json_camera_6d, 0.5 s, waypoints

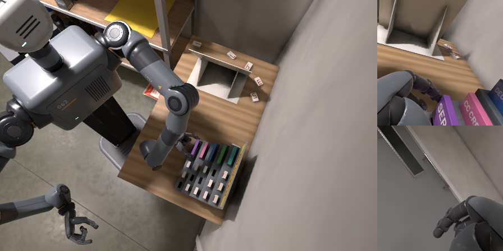R -396 443 938, 93 34 11, -26 86 -43, 23, tips 16 19 123, 26 74 125, 6 44 75, -13 40 67. L 21 102 1102, 78 47 40, -33 87 -38, 50, tips 15 -1 124, 28 -91 126, 6 -45 63, -13 -42 57. Base. Camera 1145, 0 -31 -95
{"right": {"position": [-0.396, 0.443, 0.938], "rotation": [0.244, -0.371, -0.896, -0.262, 0.864, -0.429], "gripper": 0.023, "thumb": [0.016, 0.019, 0.123], "index": [0.026, 0.074, 0.125], "middle": [0.006, 0.044, 0.075], "ring": [-0.013, 0.040, 0.067]}, "left": {"position": [0.021, 0.102, 1.102], "rotation": [0.527, -0.162, -0.834, -0.330, 0.866, -0.377], "gripper": 0.050, "thumb": [0.015, -0.001, 0.124], "index": [0.028, -0.091, 0.126], "middle": [0.006, -0.045, 0.063], "ring": [-0.013, -0.042, 0.057]}, "base": [0.000, 0.000, 0.000]}

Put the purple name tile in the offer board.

{"right": {"position": [-0.396, 0.443, 0.938], "rotation": [0.244, -0.371, -0.896, -0.262, 0.864, -0.429], "gripper": 0.024, "thumb": [0.016, 0.019, 0.123], "index": [0.025, 0.074, 0.125], "middle": [0.006, 0.044, 0.074], "ring": [-0.013, 0.040, 0.067]}, "left": {"position": [0.024, 0.105, 1.109], "rotation": [0.512, -0.165, -0.843, -0.341, 0.861, -0.376], "gripper": 0.035, "thumb": [0.018, -0.018, 0.125], "index": [0.027, -0.074, 0.126], "middle": [0.006, -0.044, 0.064], "ring": [-0.013, -0.041, 0.057]}, "base": [0.000, 0.000, 0.000]}
